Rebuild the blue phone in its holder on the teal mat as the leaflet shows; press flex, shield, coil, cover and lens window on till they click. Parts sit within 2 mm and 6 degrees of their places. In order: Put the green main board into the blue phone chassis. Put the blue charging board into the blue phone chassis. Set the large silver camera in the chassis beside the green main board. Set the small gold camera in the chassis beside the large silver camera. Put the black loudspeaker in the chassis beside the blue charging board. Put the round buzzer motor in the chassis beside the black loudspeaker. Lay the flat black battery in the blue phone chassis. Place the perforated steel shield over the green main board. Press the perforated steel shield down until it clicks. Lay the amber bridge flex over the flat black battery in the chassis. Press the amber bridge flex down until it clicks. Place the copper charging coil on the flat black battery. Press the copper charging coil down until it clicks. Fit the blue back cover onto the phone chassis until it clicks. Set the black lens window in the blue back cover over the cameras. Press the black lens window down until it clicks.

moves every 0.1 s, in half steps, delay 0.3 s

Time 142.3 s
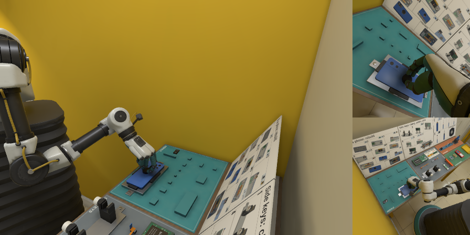C522 R472618410500600502589501454016t515532623i523562625m506564625r490541560l478541553e386593377

R496478493r500500502
R493474486r500500502
R492478488r500500502l500500501
hold
hold
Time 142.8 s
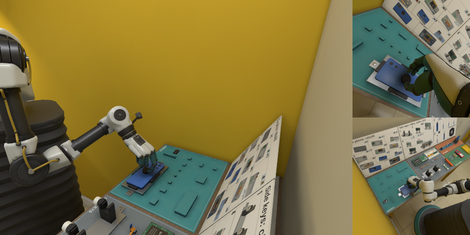C522 R471615409500600501589500454027t515526624i523568625m506568626r490541564l478540558e387592375

Rr500500501l501499501
hold
Rt500499500i500502501m500499499
Rt500491501i499511502m499492494
Rt500478502i497524502m499481477
Rt500469500i494530499m500480463
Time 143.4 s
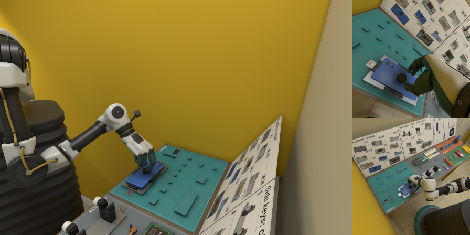C522 R470613408500600501589500454027t515526624i524568626m506567625r490540566l479539560e387592374

Rt500472497i496525496m499489462
Rm500495477
Ri496505498m501497490
Rm501499494
Ri498503499m501500496
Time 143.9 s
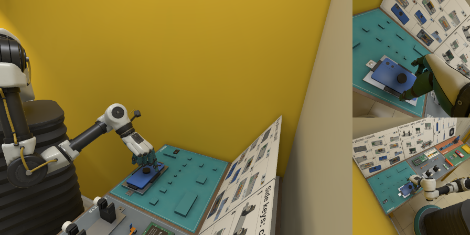C522 R471613408500600501589500454068t515490624i518602625m505545580r490540566l479539560e387592374

Rt500504501i499498501
R504494509t500515501i500488502
R512490521503500498500t500515500i500489501
R522492536507498496500t500512496i500488496
R528498549509498496500t500509491i500490490
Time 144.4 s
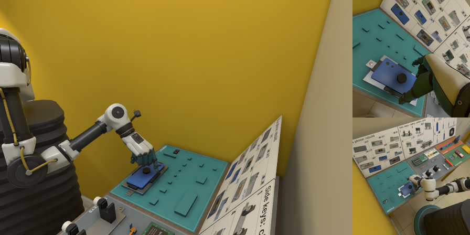C522 R471613408500600501589500454067t515491624i515603625m506543574r490540566l479539560e387592374

R533504555509498496500t501511484i501487483
R536506560511500495500t501510486i501489486
R536510560510500493500t501511492i501490493
R536510560512498492500t501510497i501490499
R536512560512498492500t501510499i501495500
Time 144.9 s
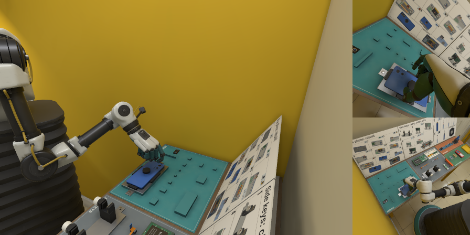C522 R478613420503600508589501455030t516515609i516577609m506543574r490540566l479539560e391594386

R536512560513498494500i501495500
R536514560513500494500t499496500i500498499l500500499
R536516560513498494500i500499500
R535516559510498493500t500501500i500498500
R535518559510498493500t501503500
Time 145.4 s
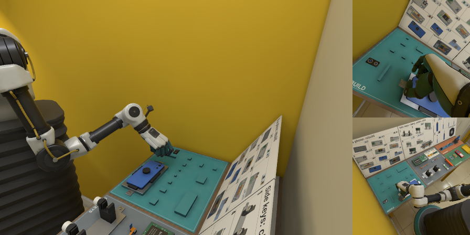C522 R487617434508598518590501456014t517526606i517568608m506543574r490540566l479539560e394593398

R535518559512500492500t501504500
R535520556513500494500t500501499i500498499
R532518551511498495500i500499500
R526518545508498494500t500501499i500498499
R518518534507500496500t501504499i501496499m500500498r500500498l500501498
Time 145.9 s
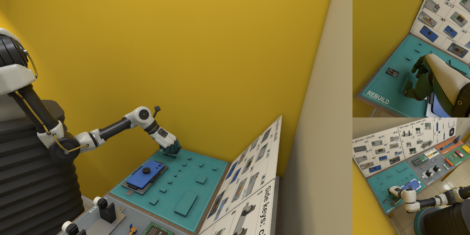C522 R497622449513595527590500457013t517526606i517566607m506543574r490540566l479539559e398591408

R511518524505500497500t501501501i500501501m500501500r500499500l500500501
R506512513t500500501m500500501r500500501l500500501
Ri499503501r500500501
hold
hold
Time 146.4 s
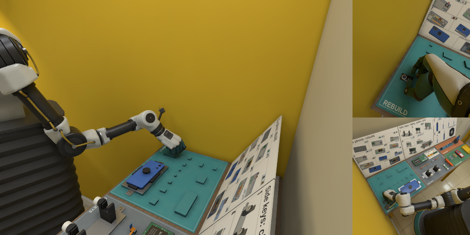C522 R502627457515594532591500458011t518528606i518565608m506544574r490540566l479539559e401589412

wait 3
R497496499
hold
hold
R500504507
R503510512500502500500
R503514515
R501512509
hold
